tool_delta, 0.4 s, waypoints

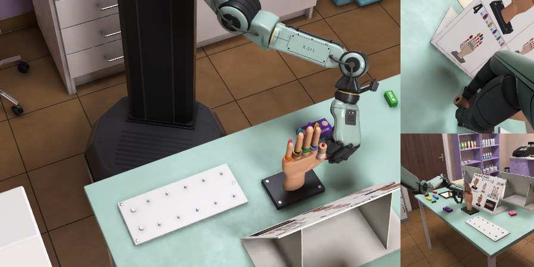R 385 1500 1082, -35 94 -6, 18 0 -98, 6, tips 20 38 148, 21 72 150, 8 53 78, -13 50 69. Base. Camera 1562, 1 79 61, 100 -1 0

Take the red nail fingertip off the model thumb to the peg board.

R484477489500500500494t501507498i501493498m500500500r500499500
